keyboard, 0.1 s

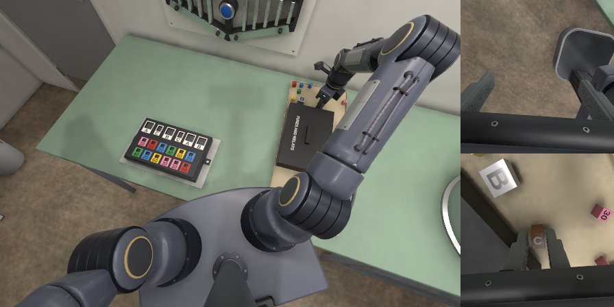R 379 713 538, 0 100 0, 72 0 70, 23. L -496 387 15, 0 100 0, 94 0 35, 110. Base. Head -15 66. Camera 744, 0 91 40, 100 0 0

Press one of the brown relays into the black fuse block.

-
